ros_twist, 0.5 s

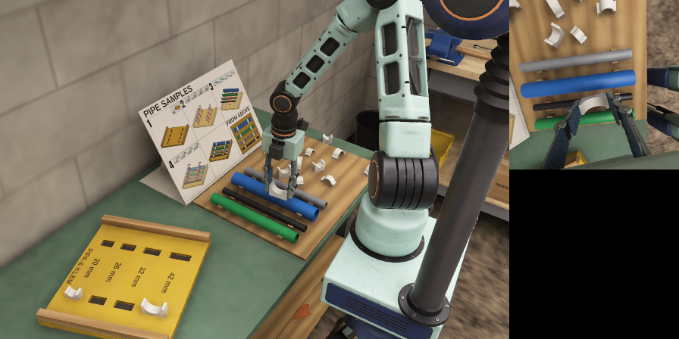R 360 -173 102, 0 -1 -100, -100 -5 0, 53. Base. Camera -70 749 943, 38 -69 -61, -87 -50 2

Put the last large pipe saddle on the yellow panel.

twist: {linear: {x: 0.099, y: 0.221, z: 0.000}, angular: {x: -0.01, y: 0.00, z: 0.19}}
gripper: {position: 0.044}
cmd_vel: {linear: {x: 0.000, y: 0.000}, angular: {z: 0.000}}
